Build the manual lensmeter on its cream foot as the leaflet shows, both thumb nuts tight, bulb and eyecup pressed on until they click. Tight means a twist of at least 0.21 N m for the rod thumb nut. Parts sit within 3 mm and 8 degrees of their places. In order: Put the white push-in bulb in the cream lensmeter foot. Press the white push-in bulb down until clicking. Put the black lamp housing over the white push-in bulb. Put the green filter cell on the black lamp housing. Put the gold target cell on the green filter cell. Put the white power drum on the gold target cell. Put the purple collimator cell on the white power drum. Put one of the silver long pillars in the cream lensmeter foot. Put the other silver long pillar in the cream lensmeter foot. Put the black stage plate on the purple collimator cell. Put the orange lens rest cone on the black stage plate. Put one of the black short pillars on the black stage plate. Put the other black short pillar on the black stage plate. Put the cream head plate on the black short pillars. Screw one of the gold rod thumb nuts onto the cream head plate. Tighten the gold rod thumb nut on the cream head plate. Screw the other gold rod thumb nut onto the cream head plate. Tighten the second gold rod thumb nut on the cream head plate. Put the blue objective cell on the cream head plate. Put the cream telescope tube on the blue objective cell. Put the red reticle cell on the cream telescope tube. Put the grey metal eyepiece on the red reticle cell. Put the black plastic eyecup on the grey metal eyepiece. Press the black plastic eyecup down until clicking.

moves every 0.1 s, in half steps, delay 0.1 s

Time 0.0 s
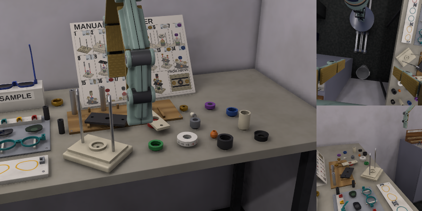C525 R488557383500600500474500597176e415396330

hold
B503500504
B510500515
B519500531
B529500547
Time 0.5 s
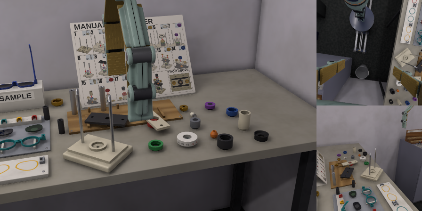C525 R487557387500600500472500596176e416396331

B536499559
B541497567
B544494572
B545492575
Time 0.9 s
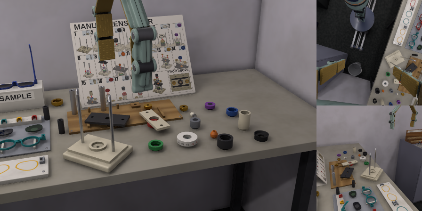C525 R483557413500600500455501589176e422396345

B542491572
B537490566
B530490557
B523491545
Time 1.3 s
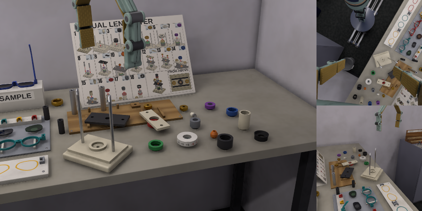C525 R472557439501600499438501578176e427397360

B515493530
B507496514
hold
hold
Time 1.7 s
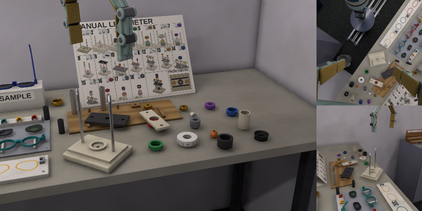C525 R467558446501600499432501573176e428397366

hold
hold
hold
R505500510500508500460
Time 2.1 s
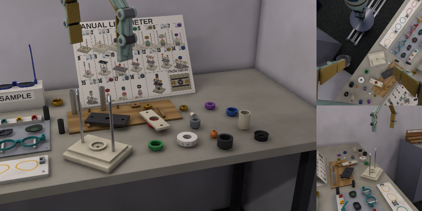C525 R467557446500600500432500574176e428396365

R514502525498518500460
R530506552498528498460
R546512575498534498460
R555516590498536498460
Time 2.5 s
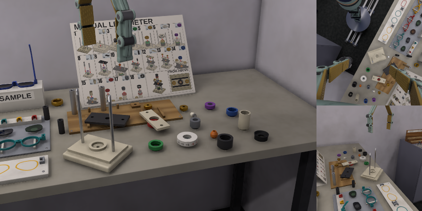C525 R472558454500600499444501583148e430399370

R559522594500536498460
R561526594500538498460
R561528592502538496460
R563534589502538494473
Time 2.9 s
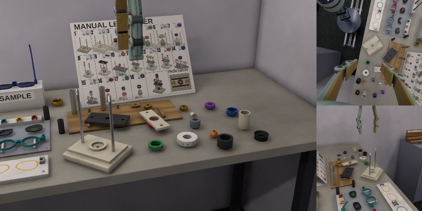C525 R484562473500600496469504595090e439410387

R561538586502538494500
R560542582504538494500
R560544578504538494500
R558544572504538494500
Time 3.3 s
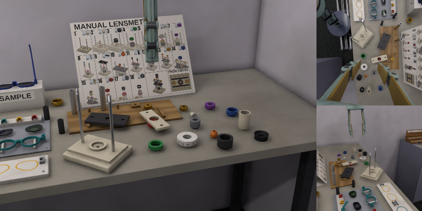C525 R496570490501600494497506600070e448425402

R555546568504538494500
R551550560504538494500
R550550556504538494500
R548552554502538494500
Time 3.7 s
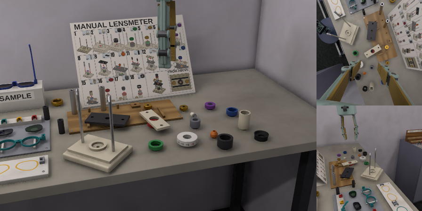C525 R507580504501600493525507597070e456442415

R544552551501538492500
R540552545503538492500
R537552539503538492500
R537554535504538494500
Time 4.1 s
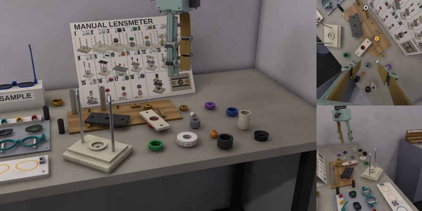C525 R516590514503600491551506586070e462458425

R533558534502538494500
R530558528501538492500
R526560526501538492500
R522564520501536492500
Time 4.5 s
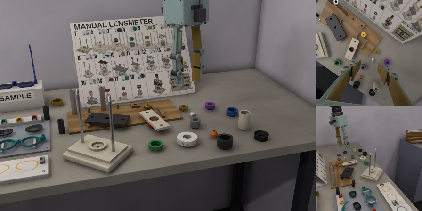C525 R523602521504599489573504568070e467474432

R517566517501534492500
R509562511504528494500
R504550506504522496500
R502528500
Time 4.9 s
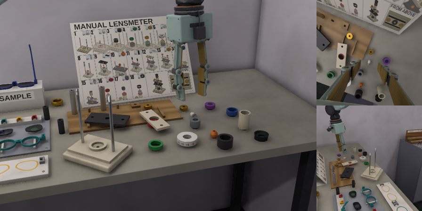C525 R526615524505599488587501549070e469487437

R502510502502504498500
R500498500
hold
R500502500500498500460
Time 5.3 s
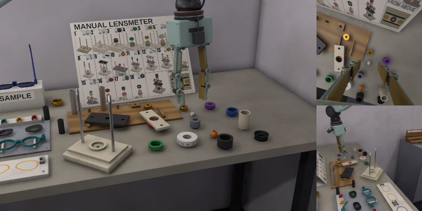C525 R526617524505599489589500546070e470488437

R500500500500498500460
R500500500500500500460
hold
R500500500500500500465
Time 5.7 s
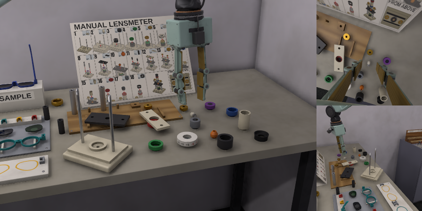C525 R526617524506599489589500546052e470488437

hold
hold
hold
R500504500
R498518500
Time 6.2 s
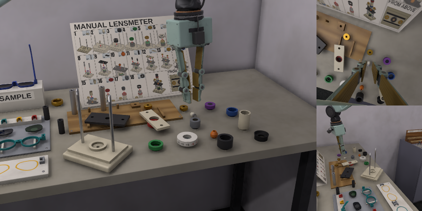C525 R526617524506599489589500546024e470488437

R496536500500498500500
R496548500
R498548500
R500540500
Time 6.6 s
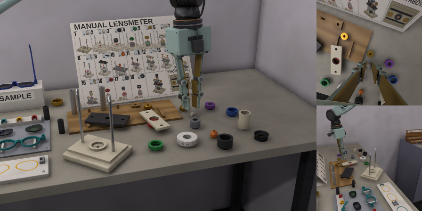C525 R525625524506599489588500547024e470491438

R500528500
R500512500
R500504500
hold
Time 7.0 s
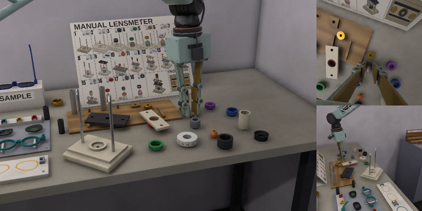C525 R525630524506599489588500547024e470495439

hold
R500504500500498500490
R500504500500498500490
R500504500500500500490
R500502500500500500486
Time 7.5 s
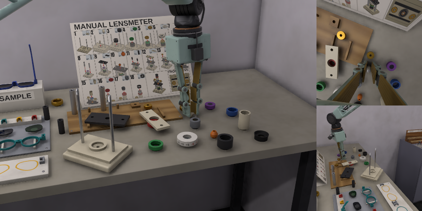C525 R525630524506599489588500548014e470495439

hold
hold
hold
hold
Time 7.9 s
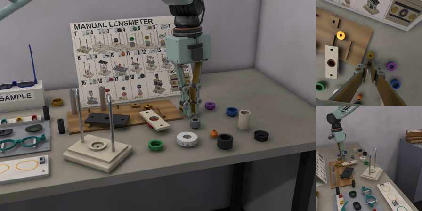C525 R526630524506599489588500548012e470495439

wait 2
R493476492497496508500
R483452483494490521500
R463436461491484537500
R443442442490480551500
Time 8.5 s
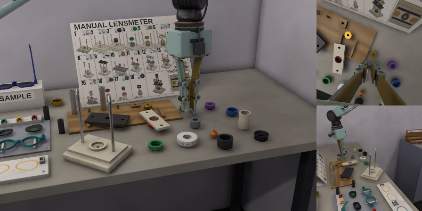C525 R523624522498599487585508552012e471493438

R430446429494478559500
R426446427499480562500
R426446425505482564500
R428444427509482565500
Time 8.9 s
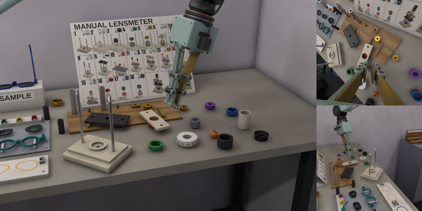C525 R509612507465592483567537564012e478487432

R428442429517486567500
R430440431525490568500
R432436431533494566500
R433436433541498563500
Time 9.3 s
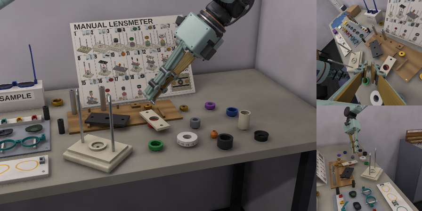C525 R494601493431572491541549577012e488481422

R433434433549504558500
R435436433552510552500
R437440435554516544500
R437446437553520536500
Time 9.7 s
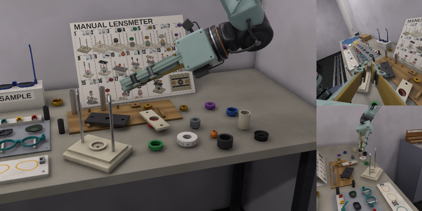C525 R479588479410542516530531590012e497470408

R437458437552522528500
R439468435550524522500
R448486444535518515500
R461502459519508509500
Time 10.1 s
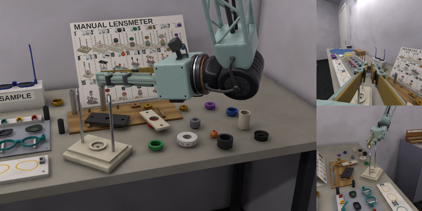C525 R466580466411515544545504589012e502462396

R476508478
hold
hold
R500506500
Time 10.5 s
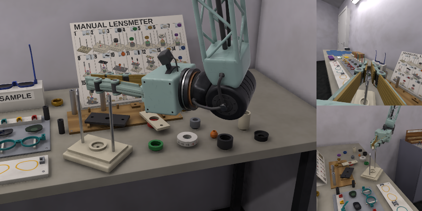C525 R462581462412510546546501589012e504463395

R502512498
R502514500
R502512500
R500512500
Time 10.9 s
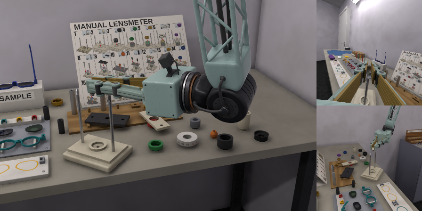C525 R462584461412510545546501589012e505464395

R500516500
R500528500
R500544500
R500560500
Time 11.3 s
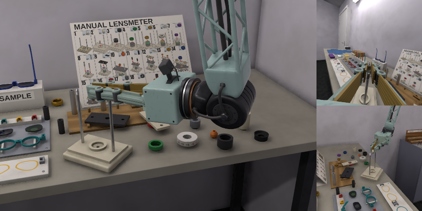C525 R462588461411511545546500589012e506467396

R500570500
R500576500
R500576500
R500576500
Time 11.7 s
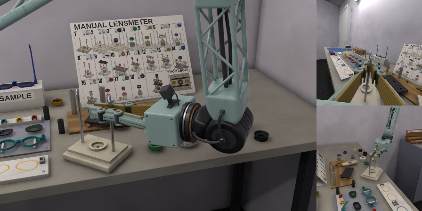C525 R462603461411509545545501589012e511480400

R500574500
R500564500
R500548500
R500526500
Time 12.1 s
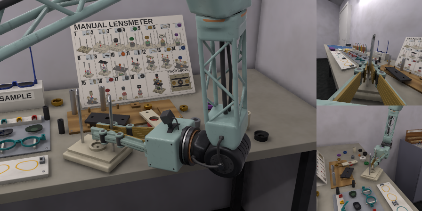C525 R462618461411509545545501589012e515494404

hold
hold
R500500500500500498500
hold
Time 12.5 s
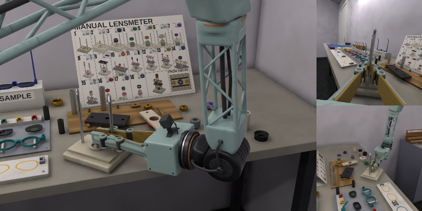C525 R462620461412511546546500589012e515496404

R500506500
R498510500
R498512500
R500512500
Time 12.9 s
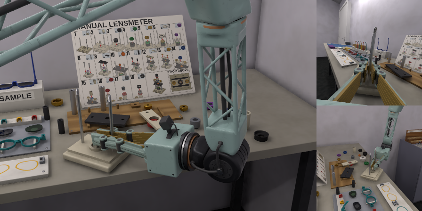C525 R462621461412511545546500589012e515497404

hold
hold
hold
R500500500500500500528
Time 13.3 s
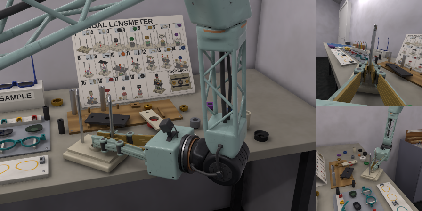C525 R462622462412511546546500589012e516499405

hold
hold
hold
hold
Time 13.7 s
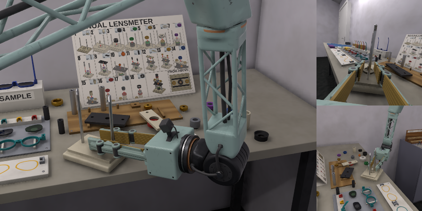C525 R462622461412510545546500589041e516499405

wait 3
R500494500493500487500
R500488500486500473500
R498482498481500461500
R500486500477500456500
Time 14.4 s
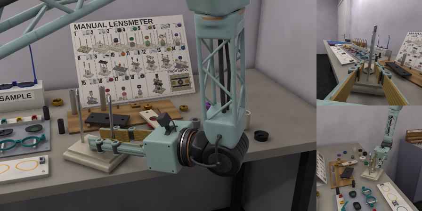C525 R462621462413520545546500589041e513490403

R498484500474498452500
R498482502474498452500
R496486502474498450500
R494486502472498446500
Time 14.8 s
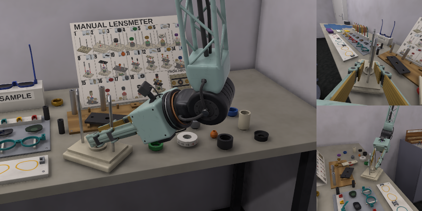C525 R462618462424552540547500589041e498463401

R492488503470498444500
R492490505469498442500
R494494502470498444500
R492494505472498450500
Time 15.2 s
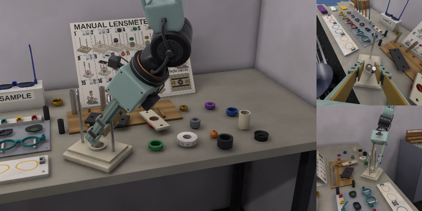C525 R461616462449582526546500589041e474439401

R492496505477500456500
R494500504479500460500
R492502505481498463500
R494502506483498467500
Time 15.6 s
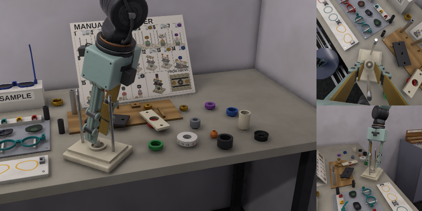C525 R460615462477597512546500589041e452429404

R494502504486500473500
R496502502488500479500
R498504500491500483500
hold
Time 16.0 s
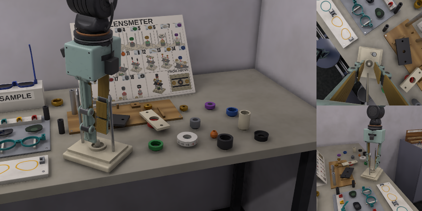C525 R459615463496600503546500589041e441427408

hold
hold
hold
hold
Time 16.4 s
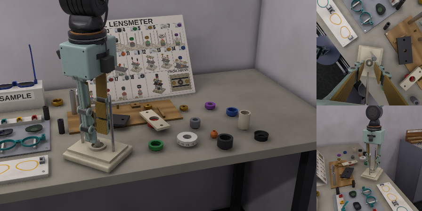C525 R459615463500600500546500589041e438428409

R500500500500500500460
hold
hold
hold
hold
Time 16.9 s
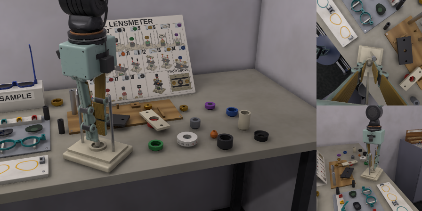C525 R459615463500600500546500589019e438428409

hold
hold
R500506500
R500516500
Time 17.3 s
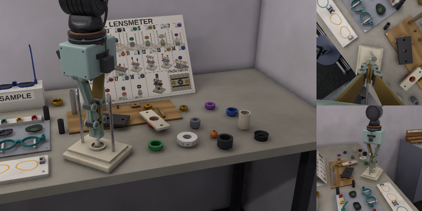C525 R459615463500600500546500589000e438428409

R500522502
R500522502
R500522500
R500532500
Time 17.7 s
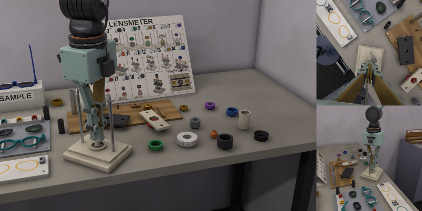C525 R459618463500600500546500589000e439430411

R500534498
R500534500
hold
hold
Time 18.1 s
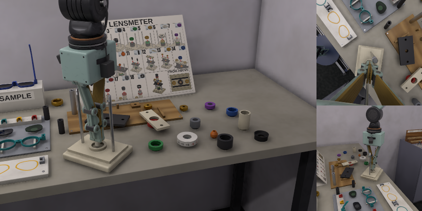C525 R459618463500600501546499589000e439430411

R500518500
R500504500
R498488500
R500476500
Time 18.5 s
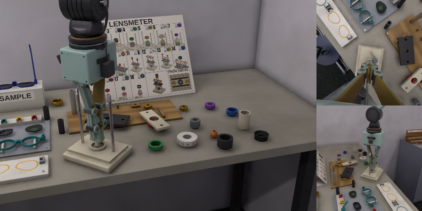C525 R459618463500600500546500589000e439430411

R500478500
hold
hold
R500500500
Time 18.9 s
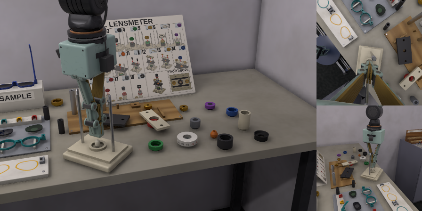C525 R459615463500600500546500589000e438427409

R500494500500500500540
R500476500500500500540
R500450500500500500540
R500418500500500500540
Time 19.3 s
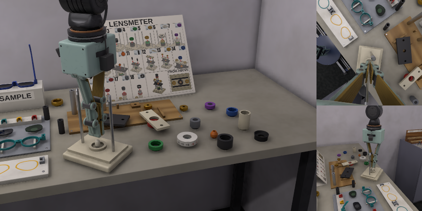C525 R459613463500600500546500589009e437426408

R504400502498500500538
R512390503498498500500
R525394506
R547406506498496500500
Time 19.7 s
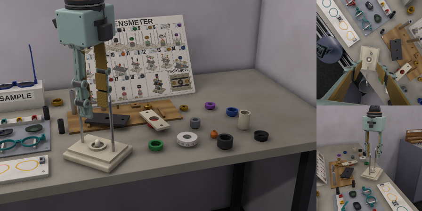C525 R459594464500600501545499589061e433415396

R571428509
R595464511498496502500
R607496510498496500500
R611524509500496500500
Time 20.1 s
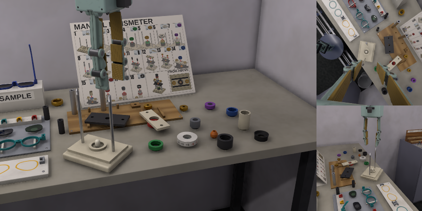C525 R473578465500600500543500590061e437411388

R607538510500496498500
R607548510
R605554510502498496500
R603556508502498496500
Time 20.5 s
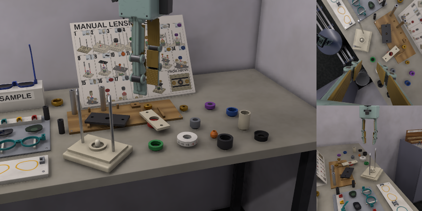C525 R495584467498600499541501591061e451420393

R601556508502498496500
R601560510502498496500
R601562508502498496500
R599562510502498496500
